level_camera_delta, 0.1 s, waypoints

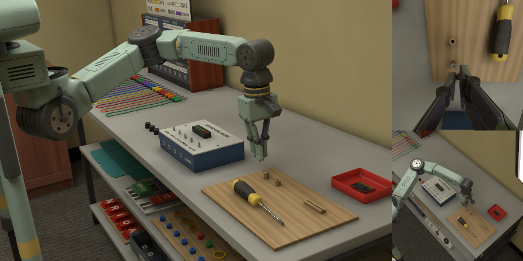R 121 490 1163, 1 100 0, -89 1 -45, 6. Base. Camera 576, -3 34 94, 100 8 0

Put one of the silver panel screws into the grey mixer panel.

R470493540500501501494 B500500500
